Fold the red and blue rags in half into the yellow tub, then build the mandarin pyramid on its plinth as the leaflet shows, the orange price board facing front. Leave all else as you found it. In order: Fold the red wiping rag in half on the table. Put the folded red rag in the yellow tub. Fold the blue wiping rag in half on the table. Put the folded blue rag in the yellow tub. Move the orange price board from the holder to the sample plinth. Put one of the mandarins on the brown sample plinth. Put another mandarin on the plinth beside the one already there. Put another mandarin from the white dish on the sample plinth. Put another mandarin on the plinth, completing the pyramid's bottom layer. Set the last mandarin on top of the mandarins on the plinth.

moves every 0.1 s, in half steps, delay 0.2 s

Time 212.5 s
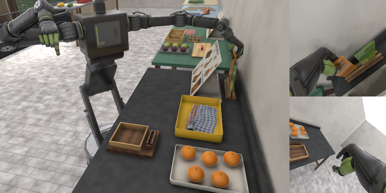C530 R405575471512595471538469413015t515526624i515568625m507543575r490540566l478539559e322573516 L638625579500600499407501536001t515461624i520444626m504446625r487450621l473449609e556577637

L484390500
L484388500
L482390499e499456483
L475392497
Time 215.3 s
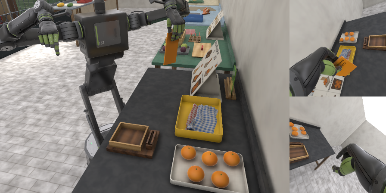C530 R405575470512595472538469413015t515526624i515568625m507543575r490540566l478539559e322573516 L529578527490599495453500588001t515461624i521444625m505446625r488449622l473449609e555557617

L412516445495520504500
L413518444495520504500
L413518444497520505500
L416516447497520505500e470498431
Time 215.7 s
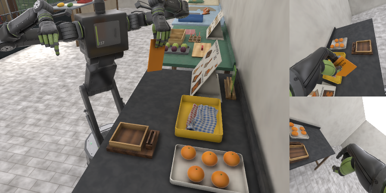C530 R405575470512595471538469413015t515526624i515568625m507543575r490540566l478539559e322573516 L511581516488599495465501594001t515461624i521444625m505446625r488449622l473449609e552556602

L425514455497516503500
L445510470497512503500
L468506482497508503500
L487500493
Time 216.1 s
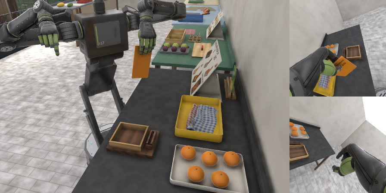C530 R405575470512595472538469413015t515526624i515568625m507543575r490540566l478539559e322573516 L491586502484599495480501598001t515461624i521444625m505446625r488449622l473449609e546556586

hold
hold
hold
hold
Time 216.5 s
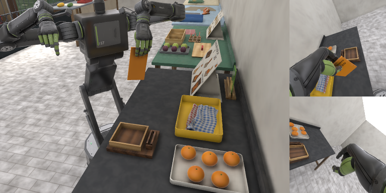C530 R405575470512595471538469413015t515526624i515568625m507543575r490540566l478539559e322573516 L488587500483598495483502598001t515461624i521444625m505446625r488449622l473449609e544556583

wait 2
L504498505
hold
L502500506
hold
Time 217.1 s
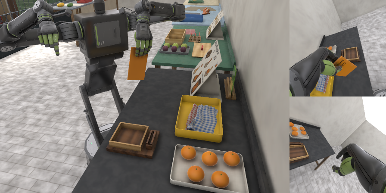C530 R405575470512595472538469413015t515526624i515568625m507543575r490540566l478539559e322573516 L488587500483598495483502598001t515461624i521444625m505446625r488449622l473449609e544556583

hold
hold
B500498501
B501495505
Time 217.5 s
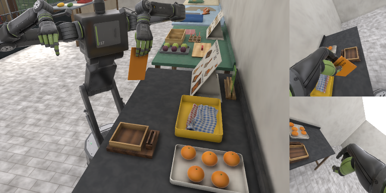C530 R405575470512595472538469413015t515526624i515568625m507543575r490540566l478539559e322573516 L488587501483598495483502598001t515461624i521444625m505446625r488449622l473449609e544557583

B503490509
B504485513
B505479517
B506475522
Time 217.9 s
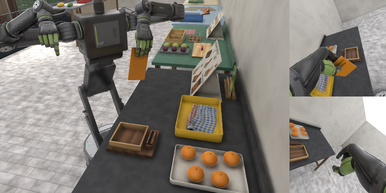C530 R406575468512595471539469413015t515526624i515568625m507543575r490540566l478539559e322573513 L488587500483598494481503598001t515461624i521444625m505446625r488449622l473449609e543557583

B507471526
B508467529
L500496503t499487495 B510463532
B511459536
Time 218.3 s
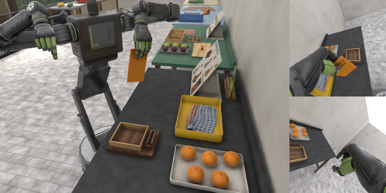C530 R407575458514595473545469416015t515526624i515568625m507543575r490540566l478539559e321573498 L487587495483598493474502596001t515461624i521444625m505446625r488449622l473449609e536557583

B512455539
B513452542
B514450545
B514447547
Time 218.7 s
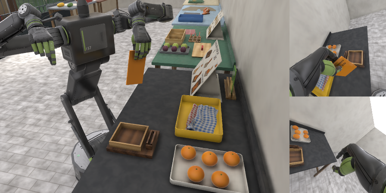C530 R411575442517595474555469422015t515526624i515568625m507543575r490540566l478539559e320573473 L486587488484598491463502593001t515462624i521445625m505446625r488449622l473449609e526557581

B515444549
B516443551
B516442552
B516440553
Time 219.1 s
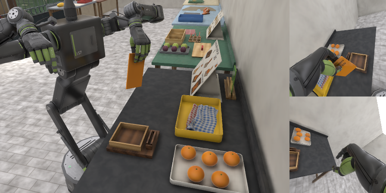C530 R418575422521595477565469431015t515526624i515568625m507543575r490540566l478539559e324573440 L486587479486598489450502586001t515462624i521445625m505446625r488449622l473449609e512557576

B517439553
B518438554
B517439554
B517439554
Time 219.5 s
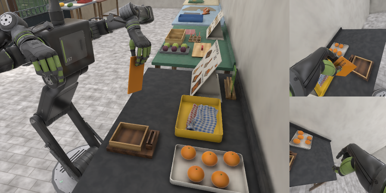C530 R430575401525595481576469443015t515526624i515568625m507543575r490540566l478539559e335573405 L488587469488598487436502577001t515462624i521445625m505446625r488449622l473449609e497557569

B517440553
B516441552
B516443551
B516444550
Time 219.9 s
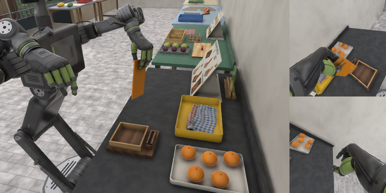C530 R446575383527595486584469456015t515526624i515568625m507543575r490540566l478539559e351573370 L491587459490598485424502565001t515462624i521445625m505446625r488449622l473449609e484557560

B515446547
B513449545
B513452542
B512455540
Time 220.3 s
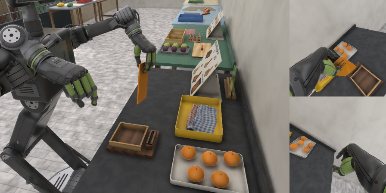C530 R462575369529595490590469469015t515526624i515568625m507543575r490540566l478539559e371573341 L496587451492598484415502553001t515462624i521445625m505446625r488449622l473449609e473557549

B511459536
B510462533
B508466530
B507471526
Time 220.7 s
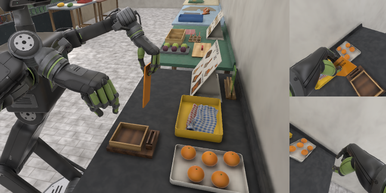C530 R477575359530595493593469480015t515526624i515568625m507543575r490540566l478539559e390573321 L500587445494598483410502543001t515462624i521445625m505446625r488449622l473449609e466557540

B506475522
B505479518
B504484514
B503489510
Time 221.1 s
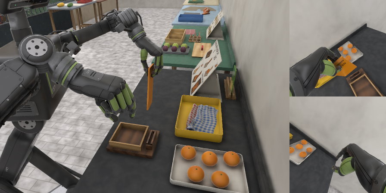C530 R485575355531595495594469487015t515526624i515568625m507543575r490540566l478539559e404573308 L503587441496598483407502536001t515462624i521445625m505446625r488449622l473449609e461557533

B502494506
hold
hold
hold
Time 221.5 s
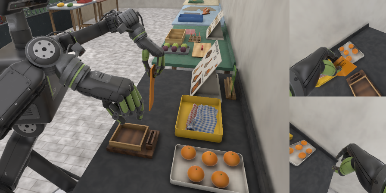C530 R490575353531595497595469490015t515526624i515568625m507543575r490540566l478539559e410573304 L505587440496598483406502533001t515462624i521445625m505446625r488449622l473449609e460557530

hold
hold
hold
hold
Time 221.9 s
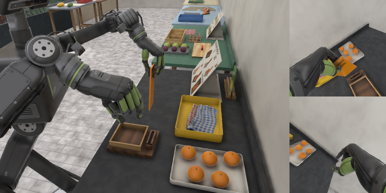C530 R490575353531595496595469490015t515526624i515568625m507543575r490540566l478539559e410573304 L504587441496598482406502533001t515462624i521445625m505446625r488449622l473449609e460557530

hold
hold
R497502503 L497504503
R498516501e500518500 L498516501e500518497
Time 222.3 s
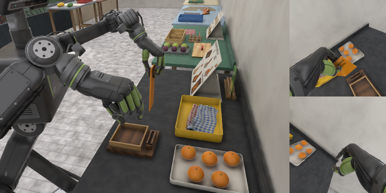C530 R490575353531595496595469490015t515526624i515568625m507543575r490540566l478539559e410573304 L504587440496598482406502533001t515462624i521445625m505446625r488449622l473449609e460557530

R498530501e503536500 L498530501e500534497
R496542501e500546500 L496542501e502546499
R497548503e494546499 L496548501e502548499
R497548503e494544499 L497548503e501546502
